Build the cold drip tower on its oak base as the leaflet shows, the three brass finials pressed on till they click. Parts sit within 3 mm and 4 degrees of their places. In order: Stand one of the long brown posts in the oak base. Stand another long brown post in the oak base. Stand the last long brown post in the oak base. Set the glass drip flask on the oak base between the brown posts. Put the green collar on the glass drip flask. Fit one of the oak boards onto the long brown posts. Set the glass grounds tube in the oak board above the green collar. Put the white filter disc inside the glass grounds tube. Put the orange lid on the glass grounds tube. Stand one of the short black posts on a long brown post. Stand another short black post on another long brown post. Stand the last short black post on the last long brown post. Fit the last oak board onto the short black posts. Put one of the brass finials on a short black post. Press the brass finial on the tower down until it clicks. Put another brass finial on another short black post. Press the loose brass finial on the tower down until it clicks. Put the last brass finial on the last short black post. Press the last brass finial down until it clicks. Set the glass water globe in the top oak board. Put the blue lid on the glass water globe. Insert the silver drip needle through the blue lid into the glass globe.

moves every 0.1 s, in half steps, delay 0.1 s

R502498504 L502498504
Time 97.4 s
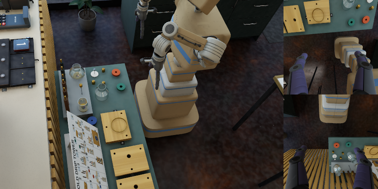C556 R536781553500600500519500402126t500426646i500574647e560708605 L554778462500600500481500598126t500575646i500426647e608707449

R502492504e493502495 L502490504
R504478503e485498492 L504476503e496480502
R504462503e481488489 L504460503e498466501
R504452503e485478488 L502450504e497458504
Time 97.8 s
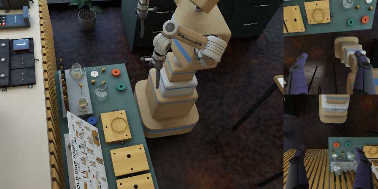C556 R536776553500600500519500402126t500426646i500574647e557706605 L554773462500600500481500598126t500575646i500426647e608703450

R502448504e496468488 L502448504e496456504
R502454504e503464492 L501454502e495460503
R501466502e498464496 L501464502e492464497
R501482502e495478498 L501480502e493478495
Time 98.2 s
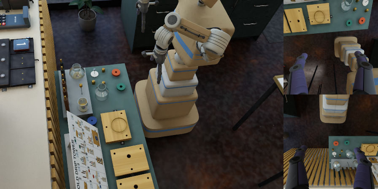C556 R536767553500600500519500402126t500426646i500574647e556698604 L554763462500600500481500598126t500575646i500426647e607693450

R502494504e496496497 Le495496498
hold
hold
hold
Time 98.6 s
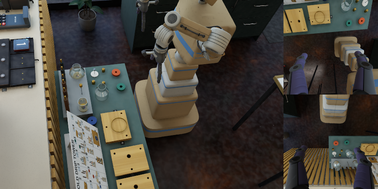C556 R536766553500600500519500402126t500426646i500574647e556698604 L554763462500600500481500598126t500575646i500426647e607693449

hold
hold
L505496497501494502500
L510492488504488503500
L515490481509482504500e526504485
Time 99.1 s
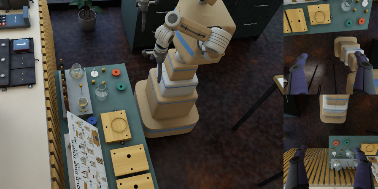C556 R536766553500600500519500402126t500426646i500574647e556698604 L554763461500600501478499597126t500575646i500426647e609693448

L521488474512474505500e537506479
L525488470516468505500e544510471
L528490466521464507500e552518465
L532496466526460507500e561526460
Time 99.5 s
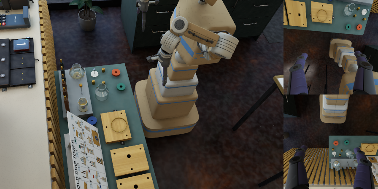C556 R536766553500600500519500402126t500426646i500574647e556698604 L558761455494599511458487590126t500575646i500426647e620696441

L536500469532456506500e563536457
L537506475538456505500e564548454
L533514486546458502500e562562455
L529520499554460500500e555576454
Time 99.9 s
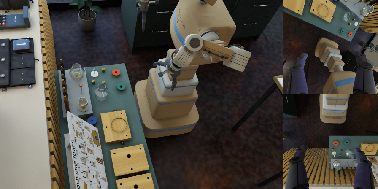C556 R536766553500600500519500402126t500426646i500574647e556698604 L565762449482592534433463565126t500575646i500426647e635707431

L522524513559464497500e546588454
L513526531563472493500e534602456
L505526549566482489500e512608462
L496522567568492484500e492614466
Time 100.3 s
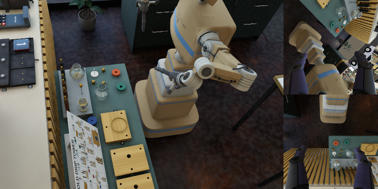C556 R536766553500600500519500402126t500426646i500574647e556698604 L568767453473569567420445524126t500575646i500426647e643729421

L487516581565502483500e472610476
L479512587559512479500e451606482
L473510585546516479500e428586491
L467514581533518481500e419568498
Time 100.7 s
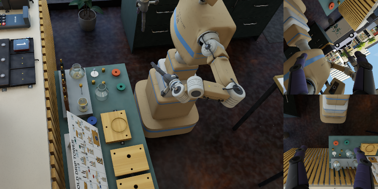C556 R536766553500600500519500402126t500426646i500574647e556698604 L565770471484535592412452502126t500575646i500426647e632752417

L462518575521518483500e410546503
L458524568507516483500e405528512
L458530564494516483500e403504520
L461532560485516483500e403484524
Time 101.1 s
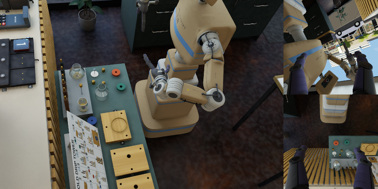C556 R536766553500600500519500402126t500426646i500574647e556698604 L556775486501524597407464510126t500575646i500426647e612758420

L464532554475514486500e409468528
L470534547468512489500e418454528
L473532531463510489500e426442535
L472530516458508492500e430430540
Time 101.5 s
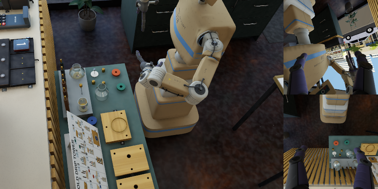C556 R536766553500600500519500402126t500426646i500574647e556697604 L548783497515542590406478526126t500575646i500426647e593749427

L473526500453504495500e443426542
L473520482450500498500e456422542
L472510467449496501500e467416546
L473500455450494503500e474420547
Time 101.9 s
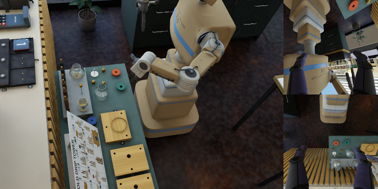C556 R536766553500600500519500402126t500426646i500574647e556697604 L542790494519569570406492533126t500575646i500426647e584732435

L473492446451492505500e481426547
L475484441454490505500e489430546
L477476440456490506500e495436543
L480470443462490508500e499444538
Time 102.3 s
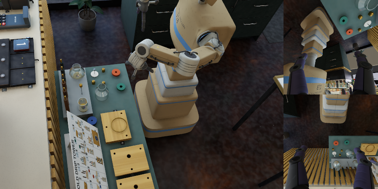C556 R536766553500600500519500402126t500426646i500574647e556697604 L535789481513589544404500528126t500575646i500426647e583717444

L486468449468490507500e502454535
L491470455474490506500e502464530
L493474463478492505500e502472526
L496478475484494504500e499480521
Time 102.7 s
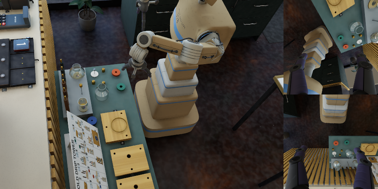C556 R536766553500600500519500402126t500426646i500574647e556698604 L532783468505597523402500521126t500575646i500426647e584708450

L498484487490496503500
hold
hold
hold
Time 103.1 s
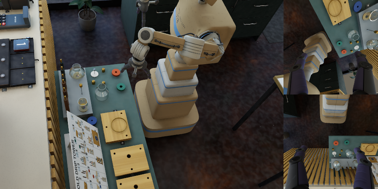C556 R536766553500600500519500402126t500426646i500574647e556698604 L531780465503598517402500518126t500575646i500426647e585707451

hold
hold
L505496506
hold
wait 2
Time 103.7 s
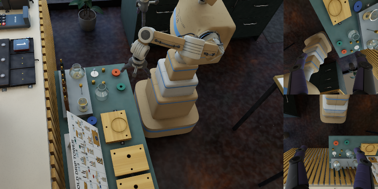C556 R536766553500600500519500402126t500426646i500574647e556698604 L531780466503598517402500518126t500575646i500426647e585706451

B500502500
B502511502
B504523505
B506535507
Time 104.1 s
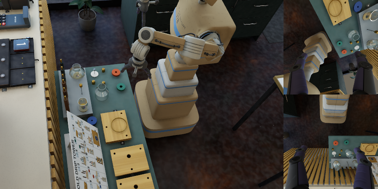C556 R536766550500600500520500402126t500426646i500574647e556698598 L532780463503599517402500518126t500575646i500426647e586706445

B508545508
B509553510
B510558511
B511561512
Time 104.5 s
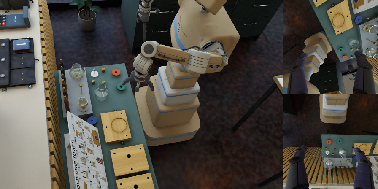C556 R537766526500600500522500403126t500426646i500574647e556698574 L535780438503598518401500515126t500575646i500426647e590707422

B511562512
B510558511
B508552510
B507542508
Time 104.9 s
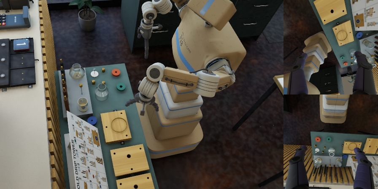C556 R539766496500600501526501403126t500426646i500574647e556698546 L540781408502598518401500512126t500575646i500426647e595706395

B506532506
B503519504
B502508502
B505504501
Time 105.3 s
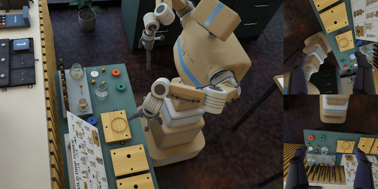C556 R540766483500600501527501404126t500426646i500574647e556697536 L543780396502598518401500510126t500575646i500426647e597706386

B511506502
B518509504
B525513505
B531516506
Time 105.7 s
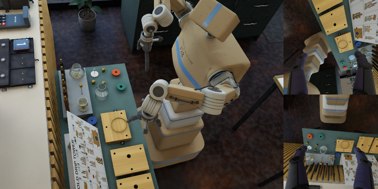C556 R536766478500600500528500404126t500426646i500574647e550698528 L539780390502598518400500509126t500575646i500426647e592707379

B535519507
B538520508
B541522509
B540522509
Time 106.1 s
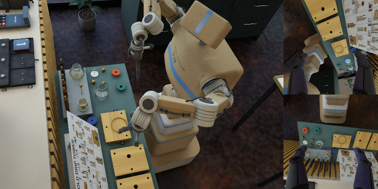C556 R523766463500600500530500405126t500426646i500574647e535698513 L528780375501598518400500507126t500575646i500426647e582707365

B539522508
L505494506 B539521508
B534518507
B529516506
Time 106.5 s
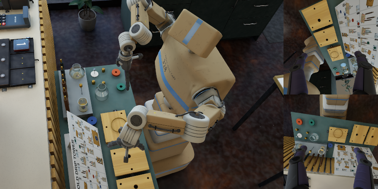C556 R510766446500600501533501406126t500426646i500574647e522698498 L518780359501598518400500504126t500575646i500426647e572706351

B524514505
B517510504
B510505502
hold
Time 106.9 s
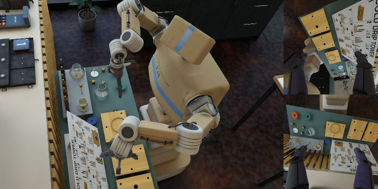C556 R503766437500600501534501406126t500426646i500574647e516697491 L512780350501598518400500503126t500575646i500426647e568706344

hold
hold
hold
hold
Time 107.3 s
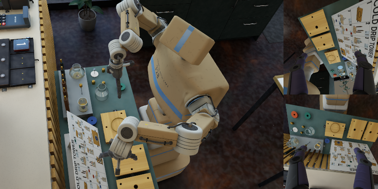C556 R503766438500600500534500406126t500426646i500574647e516698491 L512780351501598518400500503126t500575646i500426647e568706344

hold
hold
R492504506t500503500i500497500 L504508507t500497500i500504500
R475510508498498501500t500512500i500488500e499498503 L504524512500496500500t500488500i500512500
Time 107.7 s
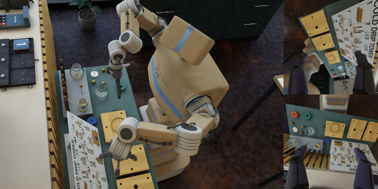C556 R503766437500600500534500406126t500426646i500574647e515698491 L512780350501598518400500503126t500574646i500426647e568707343

R454524510497488504500e494498510 L503550519500490500500t500488500i500512500
R438536515497480508500t500510499i500489499 L504570525500484500500t500490500i500511500
R430542517496474509500t500507500i500490500 L505584531500478500500t500493500i500511500
R426542517492468511500t500506500i500489500 L505590533498476501500t500495500i500504500
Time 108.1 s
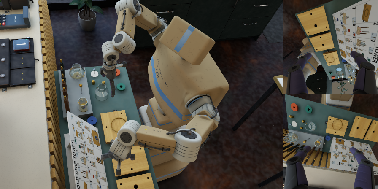C556 R492773439497600499544501410104t500439646i500560647e511699494 L512793354500598518400501494104t500561646i500440647e567715337

R428540516491466513500t500505500i500488500 L505586531499476503500t500495500i500504500
R428542516491466513500t500506500i500489500 L505576529501480502500t500502500i500503500
R428542514490466512500t500507500i500489500 L506554521501488502500t500495501i500517500
R426542513489464510500t500508500i500488500 L505532513t500498500i500502500
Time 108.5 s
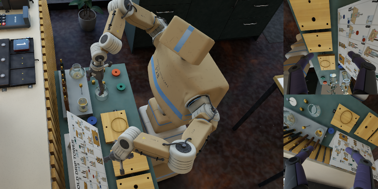C556 R475783442490599491565500424083t500446646i500546647e503705500 L513812360497599517402501478095t500557647i500446647e566726333

R427542514489466510500t500508500i500488500 L504512507500498500500t500496500i500503500
R427544514488466511500t500508500i500488500 L502502504t500499499i500493499
R427544514488466511500t500508500i500489500
R426542513488466508500t500508500i500495500
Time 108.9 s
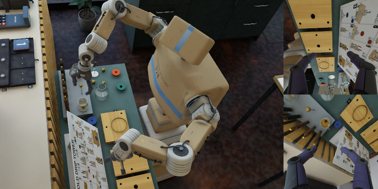C556 R459793444488597481583499444060t500457646i500533647e496712505 L513815361496598517403500476087t500553646i500450647e565727333

R426544513488466508500t500511500i500496500e467560514 Li500498500
R430548513486468507500t500512500e465570511
R445566512489474505500t500503499i500493498e470574504
R462584510493482504500t500508498i500484496e477578494
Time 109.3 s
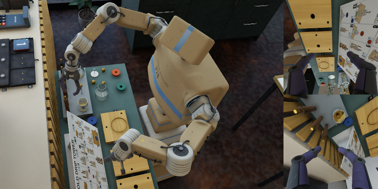C556 R443804446490595470594499466042t500469646i500528647e489726507 L513815361496598517403500477090t500553646i500447646e565727333

R482588505t500503499i500496499e482574491
R496586502t500509499i500493499e485570492
R503560501t500500501i500509502 Le496494504
R504538503499500503500
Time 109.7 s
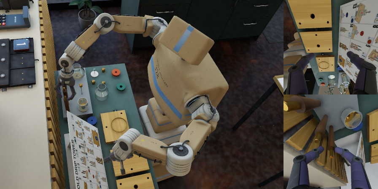C556 R439824447491594468596499472026t500475645i500518645e487739506 L513815361496598517403500477090t500553646i500447646e565726333

R504514503
R504504503
hold
hold
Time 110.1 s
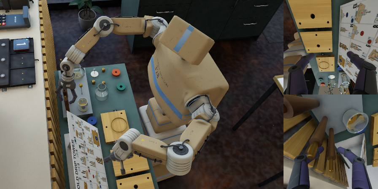C556 R439827447490594467596500472037t500473646i500526646e486741506 L513815361496598517403500477090t500553646i500447646e565726333

hold
hold
hold
R504494504 L502498499
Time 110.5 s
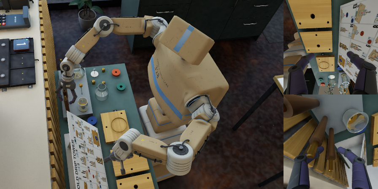C556 R439827447490594467596500472037t500473646i500527646e486741506 L513815361496598517403500477090t500553646i500447646e565726333

hold
hold
R504498503
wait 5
R503500501
R504502498
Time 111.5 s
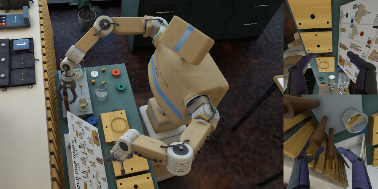C556 R439827447490594467596500472037t500473646i500527646e486740506 L513815361496598517403500477090t500553646i500447646e565726333

hold
hold
hold
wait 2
Rt500504500i500496500
